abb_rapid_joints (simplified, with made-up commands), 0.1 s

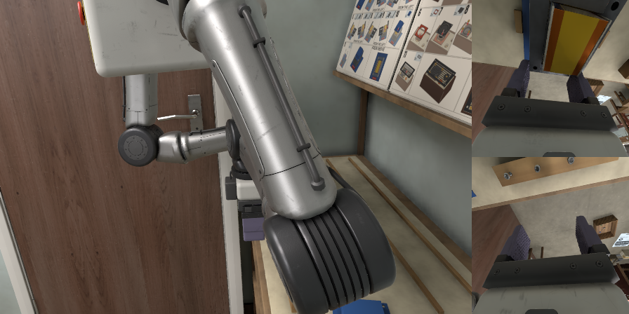R joints 9 39 -78 136 17 -99 101, 145 -123 127, 0 0 -100, -31 -95 0, 77. L joints -13 0 -26 113 -6 -101 6, 276 83 69, 0 0 -100, -31 -95 0, 63. Torso joints 526. Base. Camera -71 -700 489, 29 89 -34, 94 -33 -5
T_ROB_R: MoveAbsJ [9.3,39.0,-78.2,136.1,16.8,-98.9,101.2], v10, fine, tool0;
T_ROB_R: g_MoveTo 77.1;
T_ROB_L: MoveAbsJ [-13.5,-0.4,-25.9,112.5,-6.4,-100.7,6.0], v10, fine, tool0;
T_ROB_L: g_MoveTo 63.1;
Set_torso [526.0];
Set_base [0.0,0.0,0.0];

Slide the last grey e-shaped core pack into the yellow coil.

T_ROB_L: MoveAbsJ [-13.5,-0.4,-25.9,112.6,-6.4,-100.7,6.0], v10, fine, tool0;
T_ROB_L: g_MoveTo 78.1;
Set_base [0.1,0.2,0.0];
